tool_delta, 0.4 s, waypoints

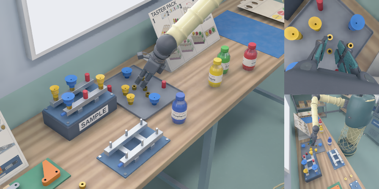R 6 1139 1571, -42 89 17, 36 -1 93, 32. Camera 1996, 0 61 79, 100 0 0

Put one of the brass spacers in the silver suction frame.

R490500519
